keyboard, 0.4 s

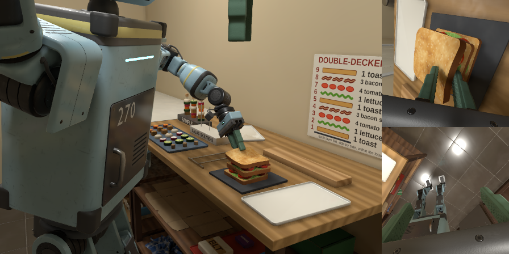R 71 -10 486, 0 100 0, -23 0 -97, 110. L 168 366 1090, 30 76 -57, -35 65 68, 24. Base. Camera 457, 0 25 97, 100 0 0

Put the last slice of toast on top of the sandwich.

L> a3 r1 w6
